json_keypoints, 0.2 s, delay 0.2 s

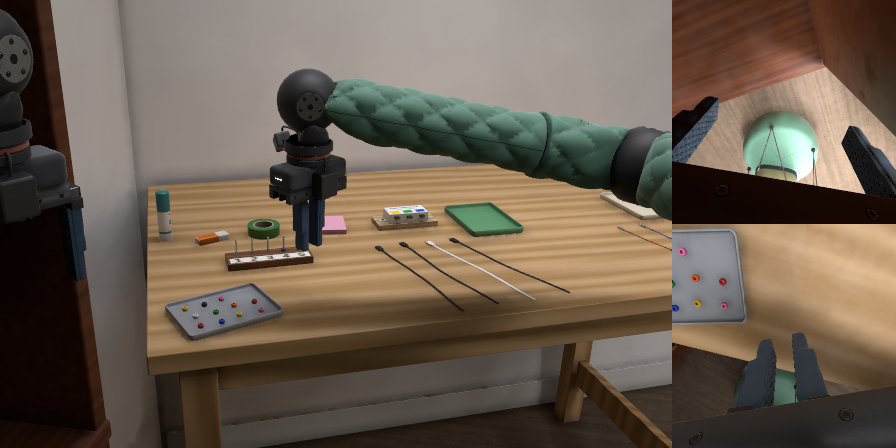R 781 -319 910, 0 0 -100, -7 -100 0, 16. L 717 139 1021, 0 0 -100, 0 -100 0, 110. Camera 118 369 1311, 62 -70 -37, -75 -67 1
{"right": {"points": [781.2, -319.6, 1029.9, 782.0, -301.1, 910.0, 779.3, -337.4, 909.9]}, "left": {"points": [717.0, 138.5, 1141.1, 716.7, 73.8, 1020.9, 716.6, 203.8, 1021.2]}}

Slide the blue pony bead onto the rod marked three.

{"right": {"points": [812.2, -230.8, 1001.5, 813.3, -212.3, 881.6, 810.7, -248.6, 881.4]}, "left": {"points": [716.6, 139.3, 1141.2, 716.5, 74.5, 1021.1, 716.4, 204.5, 1021.3]}}
